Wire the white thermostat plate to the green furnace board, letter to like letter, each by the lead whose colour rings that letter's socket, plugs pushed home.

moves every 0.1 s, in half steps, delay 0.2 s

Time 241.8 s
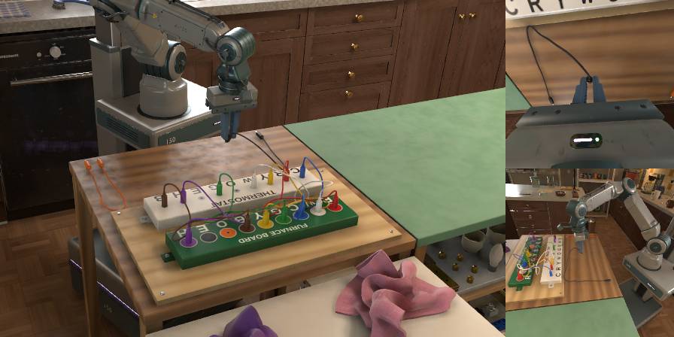C529 R494670592498600505410500456011e421598634

R475494417458500478500
R475492417458500478500
R474492416458500481500
R474494416464500483500
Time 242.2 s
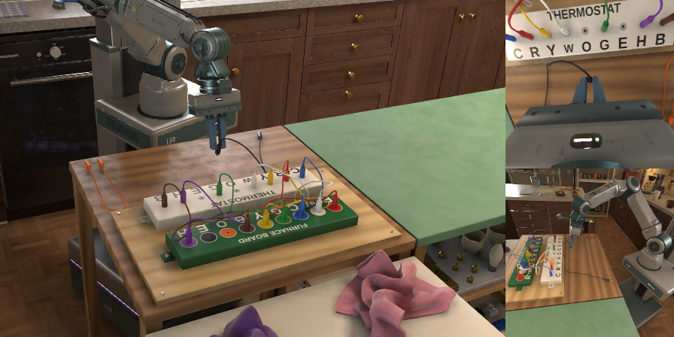C529 R488669574513596475410500456011e411597639

R476498416473500485500
R478510420484500492500
R485524433
R494534454
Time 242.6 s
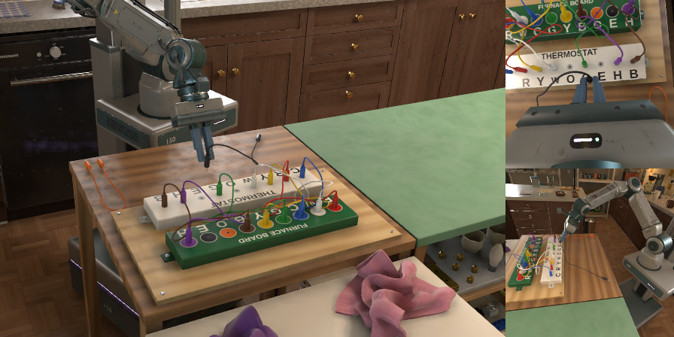C529 R482668554525583450411500455011e404601639

R499534473
R502524488
R500512497
hold
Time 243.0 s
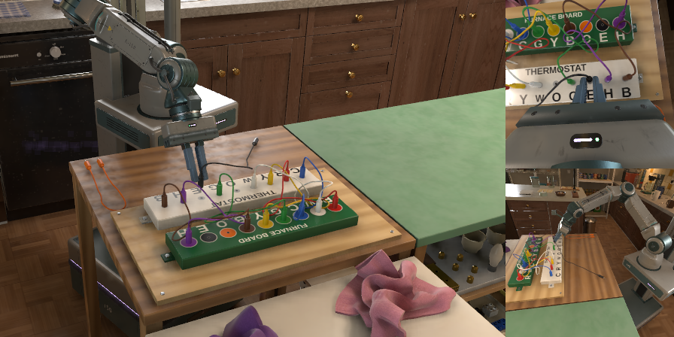C529 R481673545526582449411500455011e405606635

hold
hold
hold
R502500501
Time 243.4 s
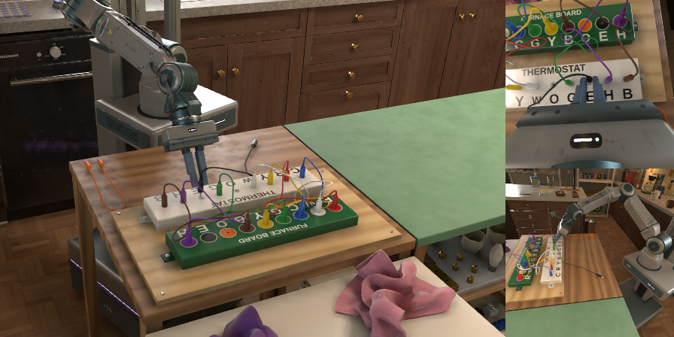C529 R481675545526582449411500455011e405607634

R503502503
R504504501
R503508503
R502510501
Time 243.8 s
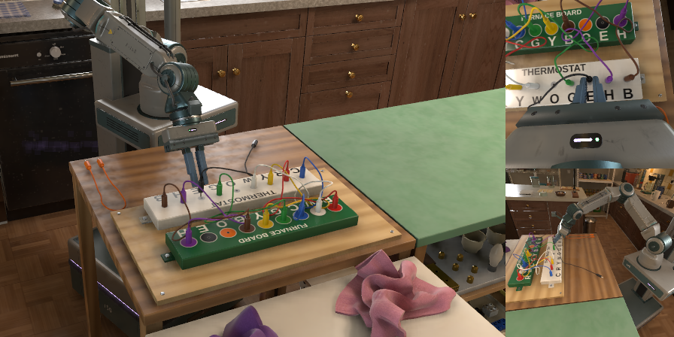C529 R482675545526582449411500455011e405607634

R500510500
R500512500
R500514500
R500516500
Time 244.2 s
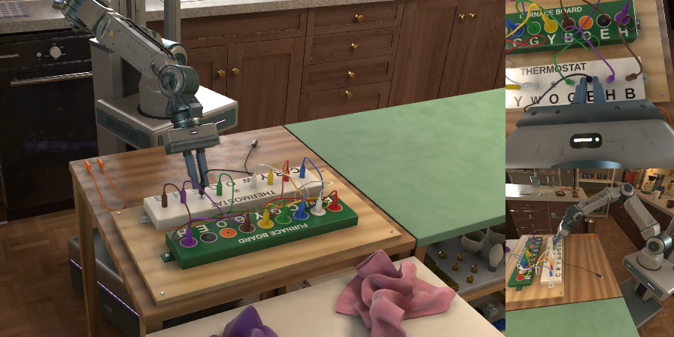C529 R482677545525582449411500455011e405607633

R500514500500502500500
R500518500
R501522498
R501524498
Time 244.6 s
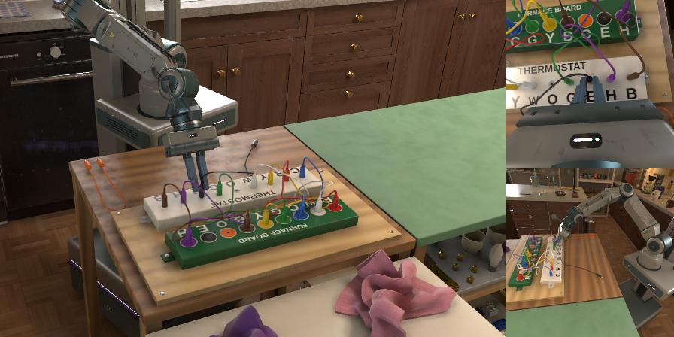C529 R482678545526581448410500456011e406607633

R501522498
R500526500
R501502498500500500500
R501502498504500501500
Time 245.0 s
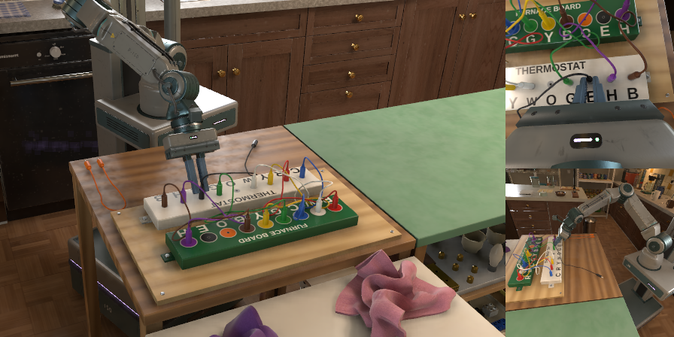C529 R482680545526581447410500456011e406607633

hold
hold
hold
hold
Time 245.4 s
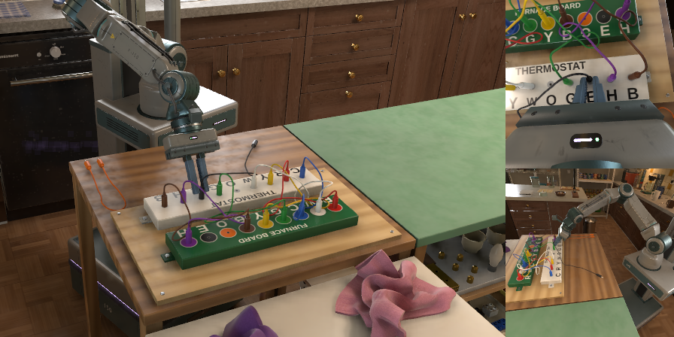C529 R482680545525582448410500456011e406607633

R502498501
R502494501
hold
R502494501500498500500
hold
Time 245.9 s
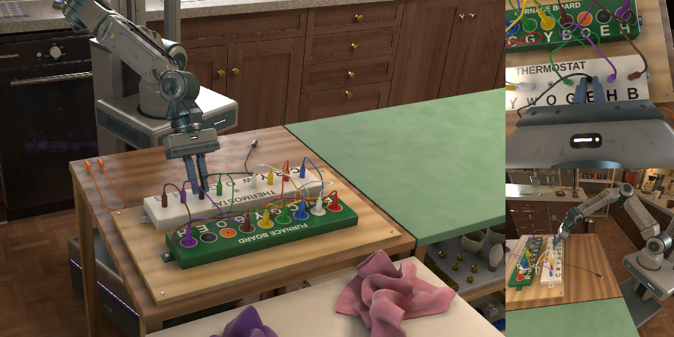C529 R482680545525582448410500456011e406607633

hold
R500498500500500500500
hold
hold
hold
R500500500
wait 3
R500500500500500500511
hold
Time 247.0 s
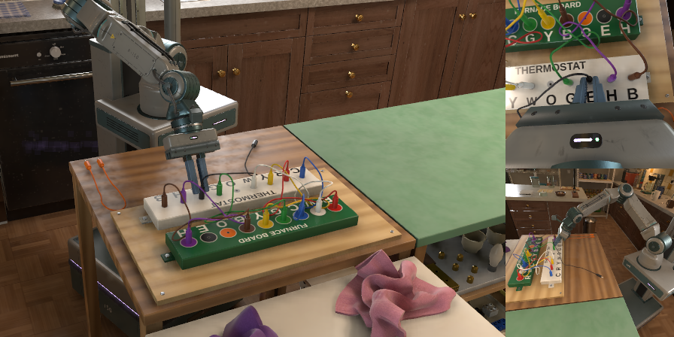C529 R482680545525582449410500456011e406607633

hold
R496488507
R492468519
R488450534503502500500
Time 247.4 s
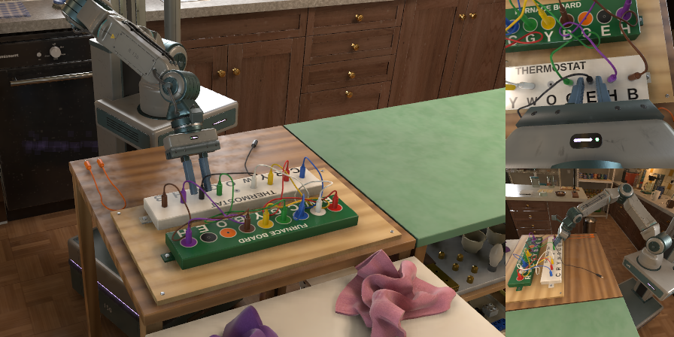C529 R482680545525582449410500456022e406607633

R486442545508504499500
R492448553518512500500
R505462563533520501500
R518482569540522502500
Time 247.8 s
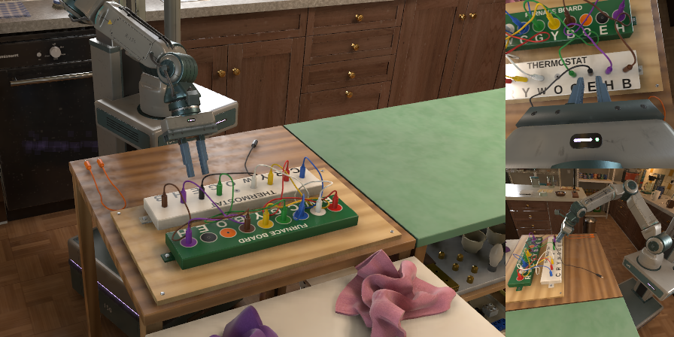C529 R479670551524583451410501457022e403602639

R527500571541522503500
R531512572541524503500
R535516571541524503500
R535518568541524503500
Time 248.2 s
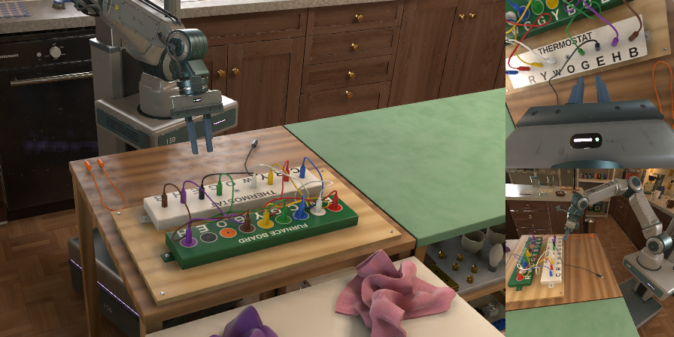C529 R482666566517594471404509473022e408597641

R535520568540524502500
R535518568540524502500
R532518568541524503500
R533520566541524503500
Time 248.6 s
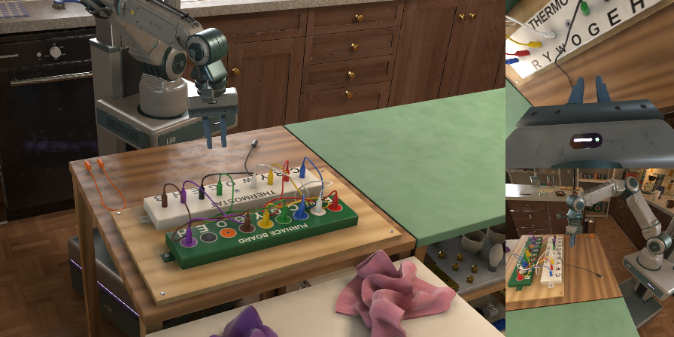C529 R490670583511599501401511497022e417598636

R535518568540522502500
R534518569540522502500
R533518566540524502500
R530516558533520501500
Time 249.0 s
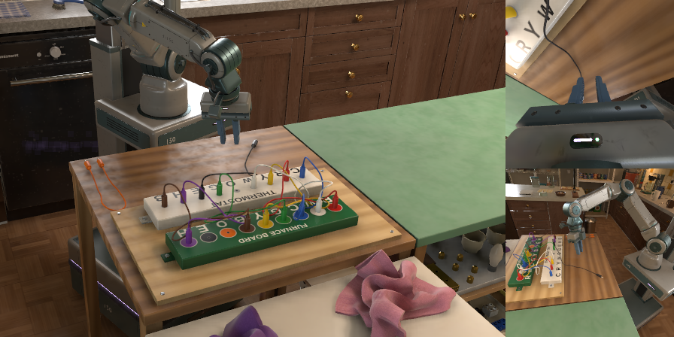C529 R496674596511596525401508515022e420601632

R523514550523512501500
R514508533513506500500
hold
R502500501
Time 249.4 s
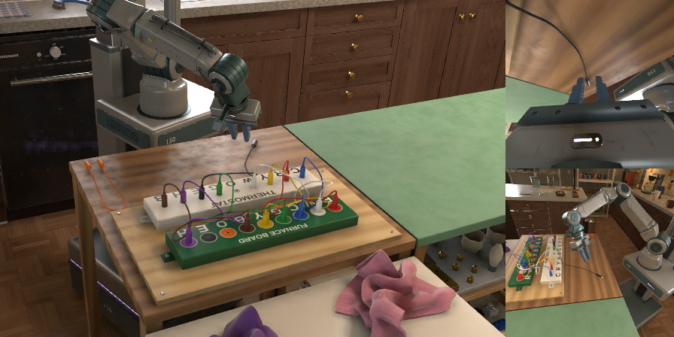C529 R503677608515588546405501530022e422605628

hold
hold
hold
R509506518514498496500
R516514537528494492500
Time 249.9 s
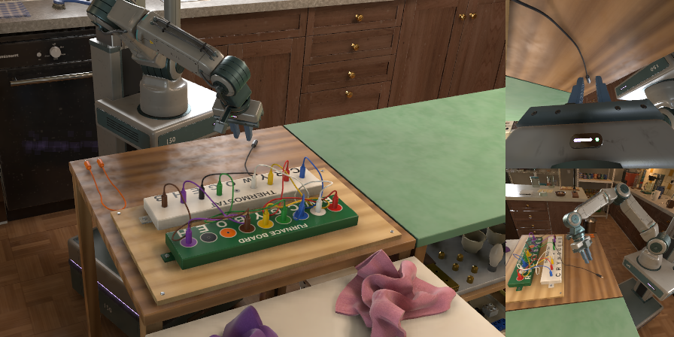C529 R503677610516587548405500531022e422606628

R520518545535492490500
R521516546536492491500
R521516546536492491500
R520520542535494490500e502568466
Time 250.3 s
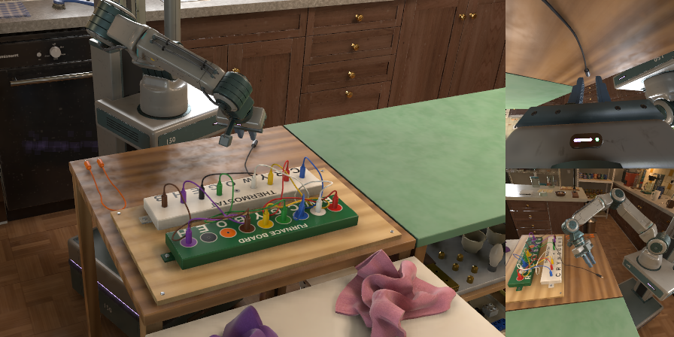C529 R507681619518572567404499527022e423616621

R516530537524496494500e500558474
R513540529511498496500e501540483
R507536519e503524490
R502528507501500498500e502514494
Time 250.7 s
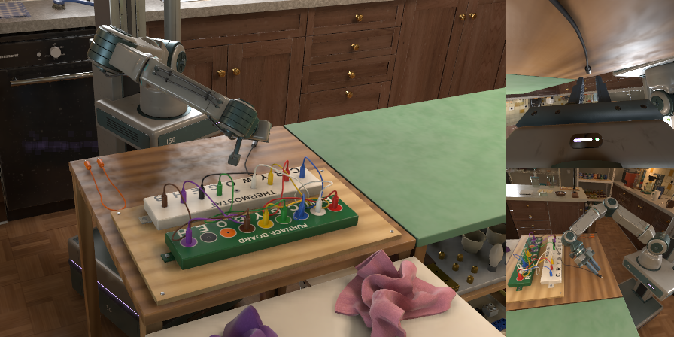C529 R511686626519558579403500523022e423626616

R499516502e503508497
R500506500
hold
hold
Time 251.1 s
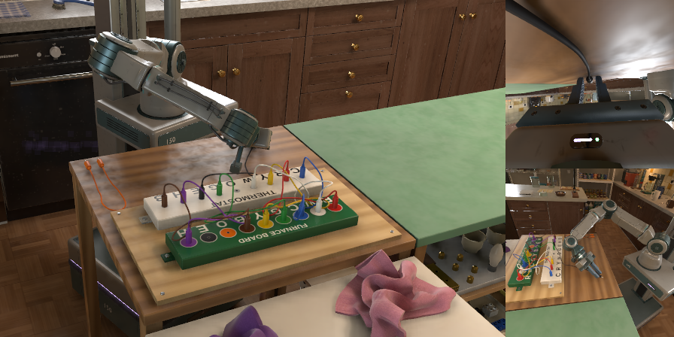C529 R511690628519557580403500523022e424630614

R500504500499500502478
hold
hold
hold
R497492500
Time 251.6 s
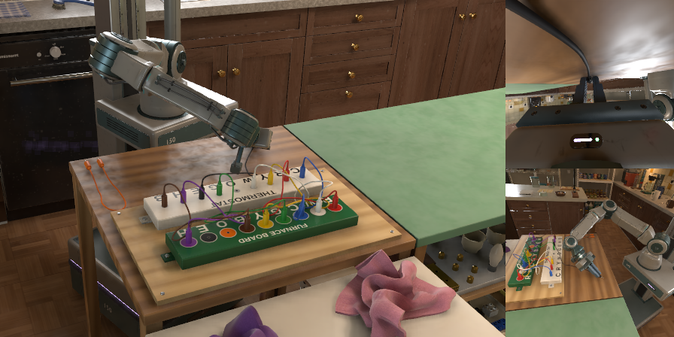C529 R512690628519557580403500523011e424630614

R497470500
R497446495493496499500
R494434485482490493500
R490434471472484490500
R484444453468482489500
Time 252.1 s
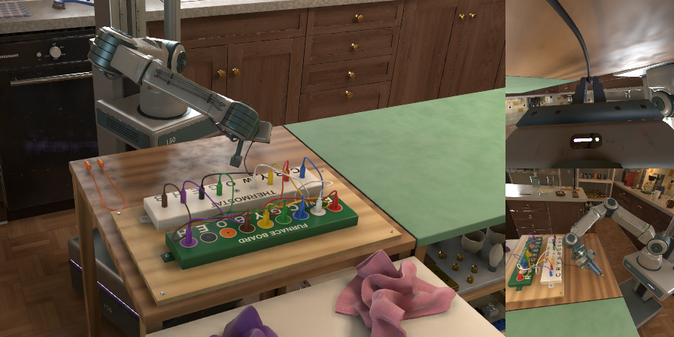C529 R511683627518560578402502521011e423623617

R480460442465480489500
R478474432463480488500
R476480431463480488500
R475484430463480488500
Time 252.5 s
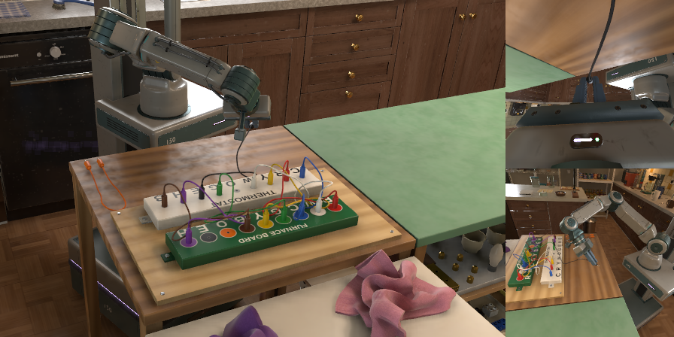C529 R508673618514574565401512508011e423616621

R476484428462480489500
R476484428462480489500
R476484431463480488500
R475484430463480488500
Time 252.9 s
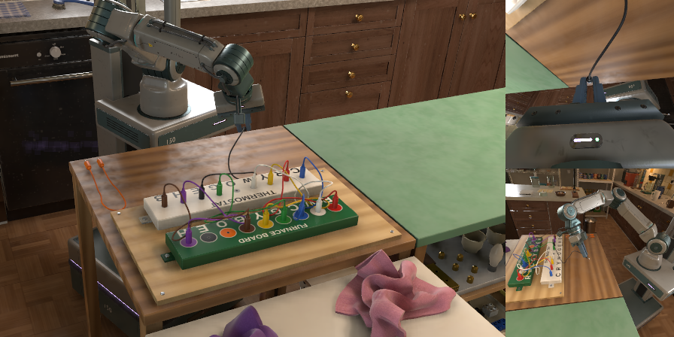C529 R503669603513589544403521488011e421612624

R476484428463480488500e474496510
R478484430463480488500e471500510
R475486430463480488500e470500511
R476484428461480488500e467502512
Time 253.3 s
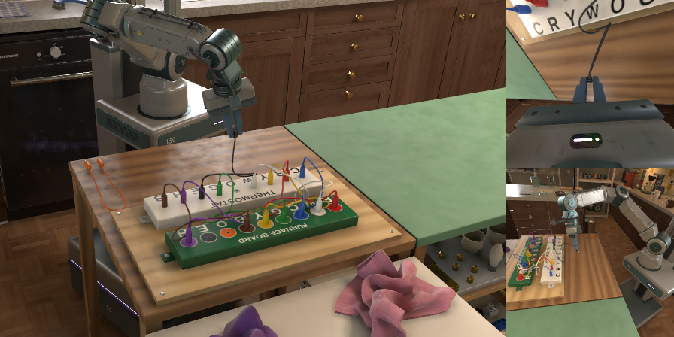C529 R498665587517596521409523467011e417610626

R476484428463482488500
R476484431463482488500
R475484430463480488500
R476484428463480488500
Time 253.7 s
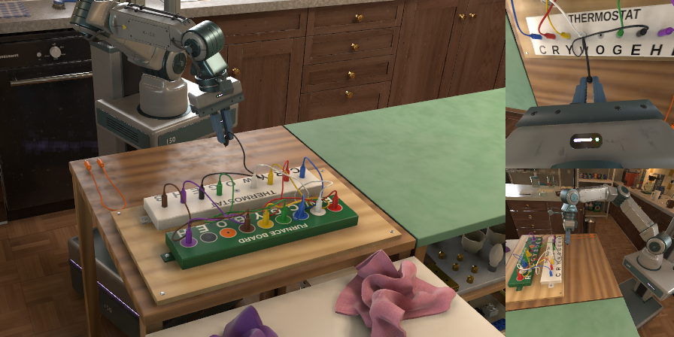C529 R492661570526597495418519446011e409611629

R477486427463480488500
R482486428462480487500
R488490420468484489500
R496494408475488492500
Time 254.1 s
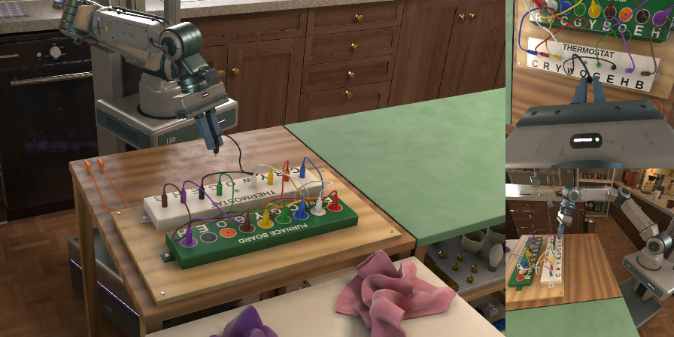C529 R488658556535591476428510431011e403614630

R507498397485492496500
R517502389
R524508390
R525512401
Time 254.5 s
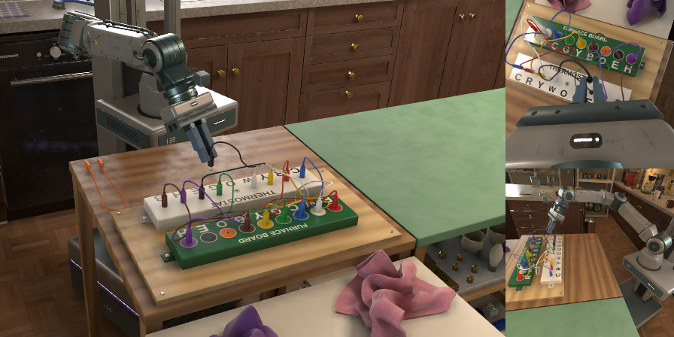C529 R487656534544582464436501423011e410624621

R519514412
R512536429
R502562447
R491568470
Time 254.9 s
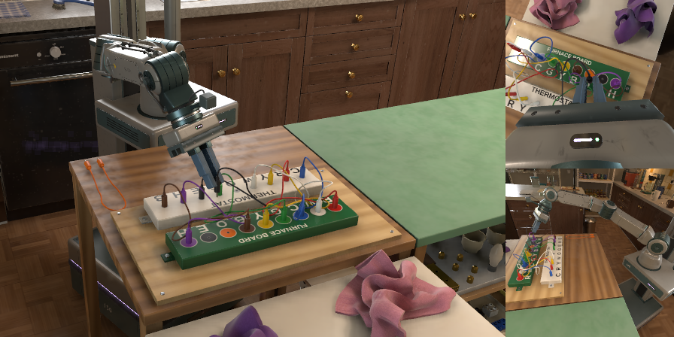C529 R491659512544582464436500423011e434633612

R485560490
R481542505
R480526512
R487510510
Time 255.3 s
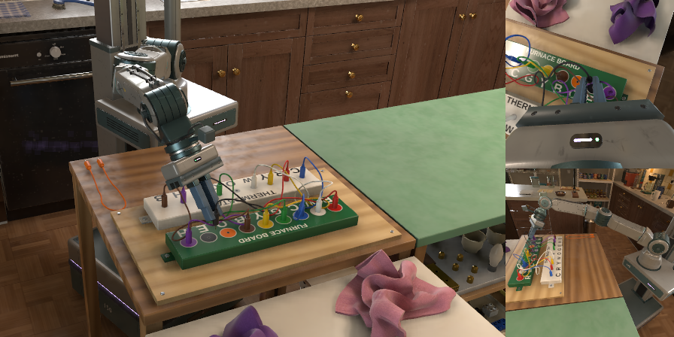C529 R489672507544582463436500424011e432640610

hold
hold
hold
hold
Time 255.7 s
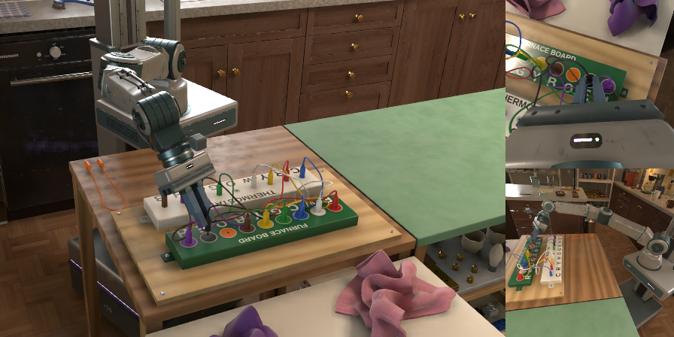C529 R487675508544582463436500424011e428640610

hold
R503502497
R503504497
R503510500
R502510501
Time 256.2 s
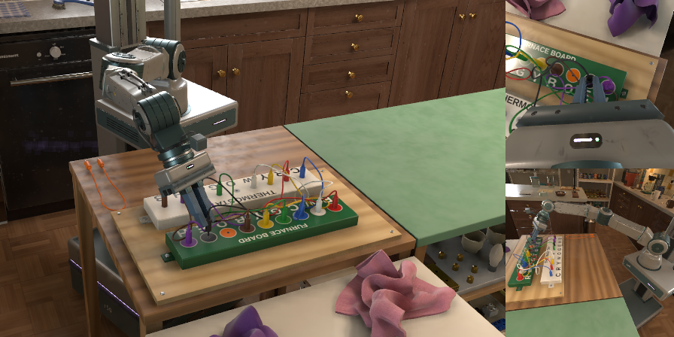C529 R487675508544582463436500424011e429640610

R500512500
R501512498
R500514500
R500516500
